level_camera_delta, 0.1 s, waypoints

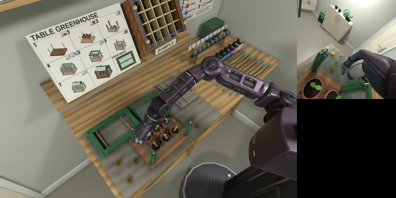R -13 775 341, -3 100 -7, -74 -7 -67, 0, tips 13 35 104, 20 45 105, 6 45 105, -8 35 49, -17 32 48. Base. Camera 926, 1 80 60, 100 -2 0

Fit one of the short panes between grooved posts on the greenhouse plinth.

R500505500500500499500t502516493i499493496m499493496r500499500l501500500 B500499500
